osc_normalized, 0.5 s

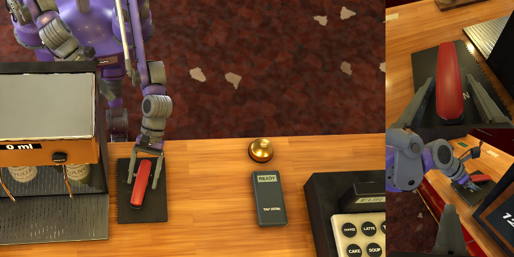R 369 106 161, 50 60 -62, 77 -64 0, 0. L 593 193 27, 71 -21 -67, -28 -96 0, 64. Camera 1178 175 1465, -47 11 -88, 8 99 9

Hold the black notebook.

[0.000, -0.002, 0.000, 0.000, 0.000, 0.000, 0.99, -0.326, 0.096, 0.310, 0.000, 0.000, 0.000, -0.61]
